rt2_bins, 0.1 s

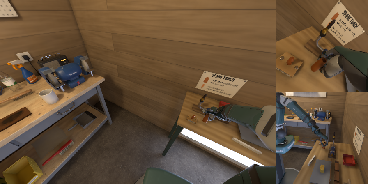R 523 -93 39, 1 0 -100, 97 -23 1, 0, tips 8 44 120, 30 67 126, 5 50 120. Base. Camera 17 206 583, 69 29 -66, 39 -92 0

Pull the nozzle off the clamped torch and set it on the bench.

0 128 128 128 128 128 128 192 126 116 130 129 136 129 128 132 128 128 128 128
